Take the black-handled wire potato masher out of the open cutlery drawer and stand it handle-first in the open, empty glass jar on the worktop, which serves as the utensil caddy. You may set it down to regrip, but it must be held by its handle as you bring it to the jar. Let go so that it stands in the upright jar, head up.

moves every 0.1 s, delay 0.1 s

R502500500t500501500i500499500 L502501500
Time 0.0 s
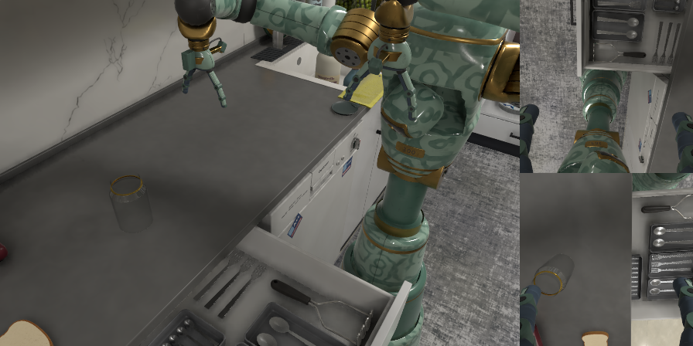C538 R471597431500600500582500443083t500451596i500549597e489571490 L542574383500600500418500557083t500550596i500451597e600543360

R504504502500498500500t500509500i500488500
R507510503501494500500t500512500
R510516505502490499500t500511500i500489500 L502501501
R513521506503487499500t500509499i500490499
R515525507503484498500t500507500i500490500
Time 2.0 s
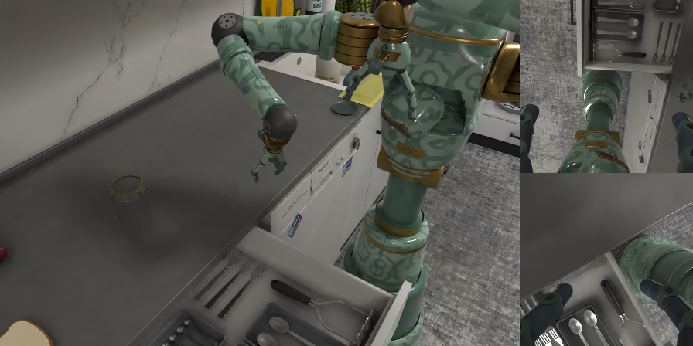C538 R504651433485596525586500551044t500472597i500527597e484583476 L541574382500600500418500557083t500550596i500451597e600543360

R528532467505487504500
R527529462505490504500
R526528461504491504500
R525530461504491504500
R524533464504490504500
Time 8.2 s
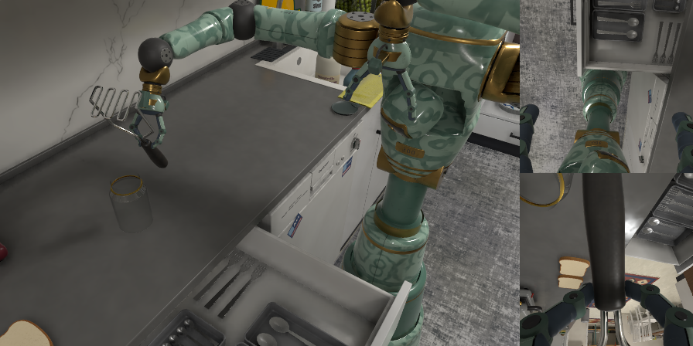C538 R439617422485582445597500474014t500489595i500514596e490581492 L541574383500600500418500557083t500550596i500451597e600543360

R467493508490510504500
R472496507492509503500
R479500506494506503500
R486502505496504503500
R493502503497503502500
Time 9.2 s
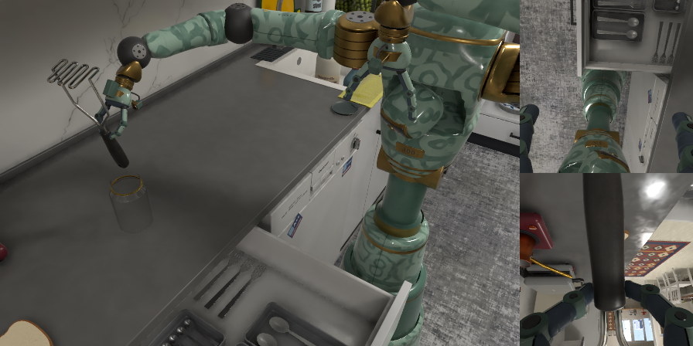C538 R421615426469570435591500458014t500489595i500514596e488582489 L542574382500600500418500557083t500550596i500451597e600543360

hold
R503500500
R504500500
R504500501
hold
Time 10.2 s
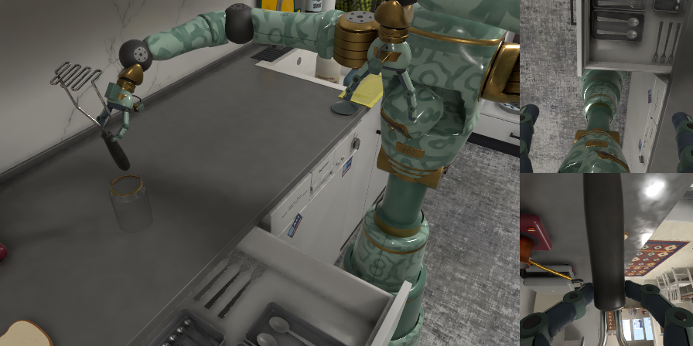C538 R422617426470570435591500458014t500489595i500514596e488582489 L542574382500600500418500557083t500550596i500451597e600543360

R503534504
R504535505
R504535505
R504532505
R504528504
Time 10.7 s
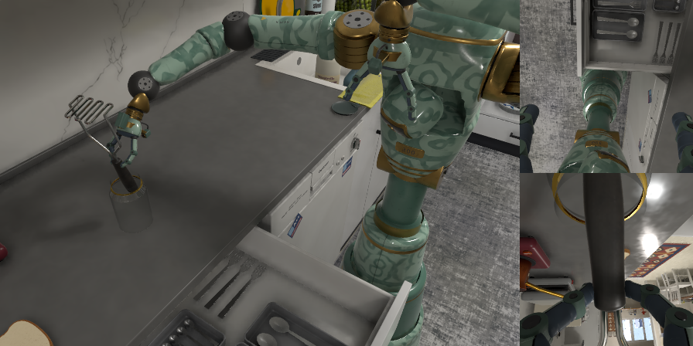C538 R422635428470569435591500458014t500489595i500514596e487586488 L541574383500600500418500557083t500550596i500451597e600543360

R503523504
R503520503
R503515502i500461464
R503511502
R502506502
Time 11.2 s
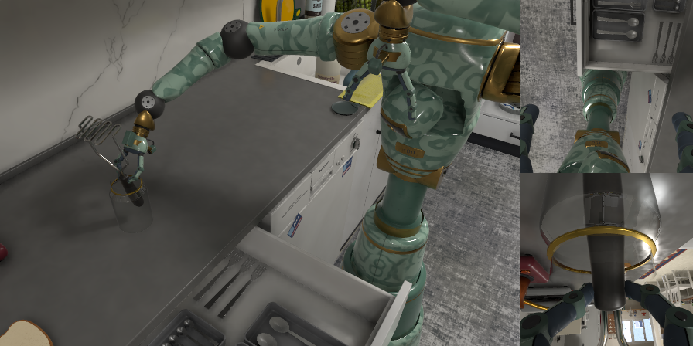C538 R423646429470569434591500458014t500489595i500514596e487590485 L541574382500600500418500557083t500550596i500451597e600543360

hold
hold
Rt500522487i500466475
Rt500508497i500486495
Rt500499500i500501500
Rt500497500i500503500
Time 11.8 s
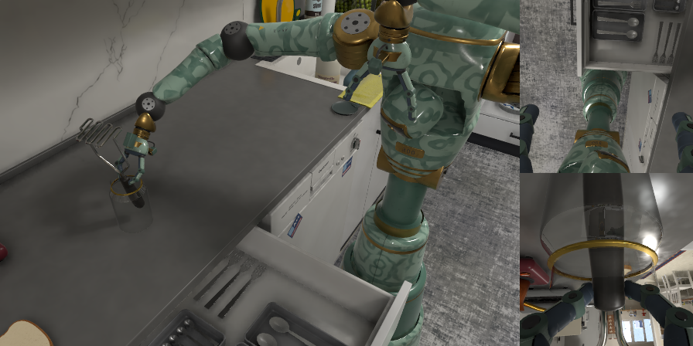C538 R423647429470569435591500458016t500488596i500514596e487591485 L541574382500600500418500557083t500550596i500451597e600543360

Rt500497500i500504500
Ri500502500
R502501500t500497500
Rt500497500
R502500501t500497500
R504495505i500501500
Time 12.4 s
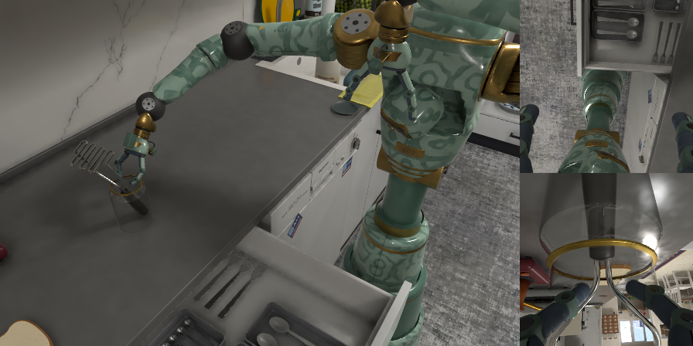C538 R423647429470569434591500458023t500483596i500518597e487591485 L542574383500600500418500557083t500550596i500451597e600543360

R506489509500500501500
R509484514
R511481519
R513478525
R515477530
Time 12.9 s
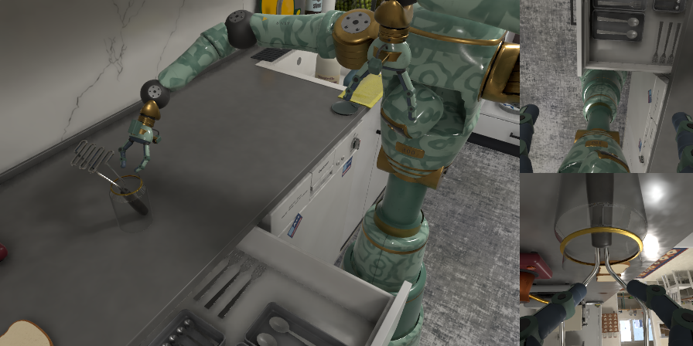C538 R427640436469569435591500458026t500482596i500519597e491584496 L542574383500600500418500557083t500550596i500451597e600543360

R517477533
R517478533
R514483528t500499500
R511488521
R507494511
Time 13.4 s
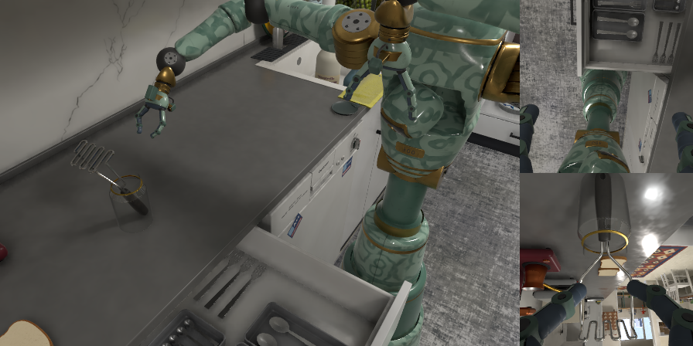C538 R434629452469569435590500457026t500481596i500519597e500577507 L542574383500600500418500557083t500550596i500451597e600543360

R503499504
hold
hold
hold
hold
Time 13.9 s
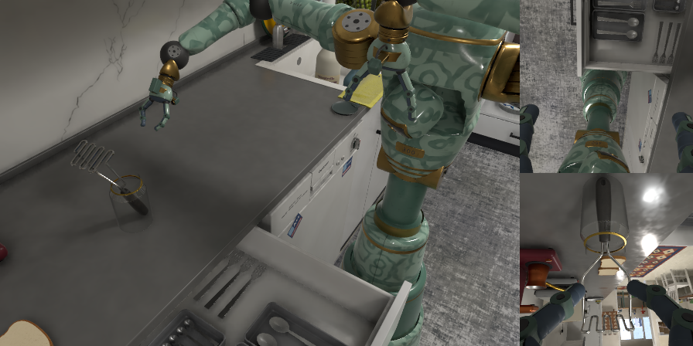C538 R435627454469569435591500458027t500481596i500519597e502576509 L541574382500600500418500557083t500550596i500451597e600543360

hold
hold
hold
hold
hold
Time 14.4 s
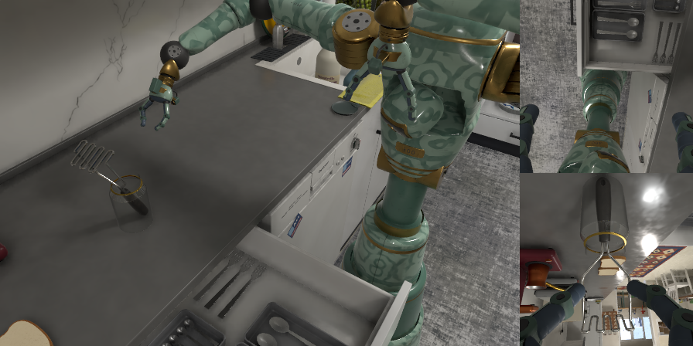C538 R435627454469569435591500458027t500481596i500519597e502576509 L542574383500600500418500557083t500550596i500451597e600543360

done
